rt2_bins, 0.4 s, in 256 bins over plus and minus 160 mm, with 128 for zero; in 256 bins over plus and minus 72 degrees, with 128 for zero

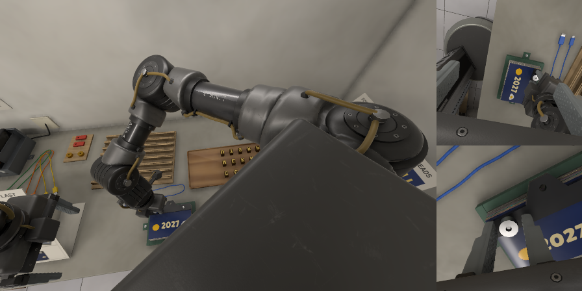R 384 -6 62, 0 0 -100, -77 -64 0, 30. L 356 148 318, 0 0 -100, 81 -59 0, 110. Base. Head -44 56. Camera 102 -50 735, 40 -39 -83, -69 -72 0

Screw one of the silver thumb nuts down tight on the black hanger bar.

0 128 128 128 128 128 210 186 128 128 128 128 128 128 0 128 128 128 128 128
